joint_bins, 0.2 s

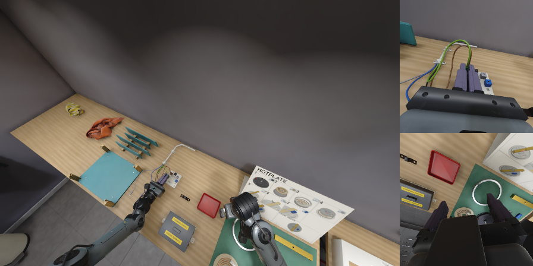R joints -21 7 -17 135 0 -112 19, 274 -167 212, 0 0 -100, 0 -100 0, 94. L joints 27 30 -90 52 41 20 -116, 543 166 53, 79 -59 -19, -60 -80 0, 7. Torso joints 726. Base. Camera 232 -10 918, 58 -8 -81, -14 -99 0

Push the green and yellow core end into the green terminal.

128 128 128 128 128 128 128 255 128 127 128 126 128 129 128 0 128 128 128 128
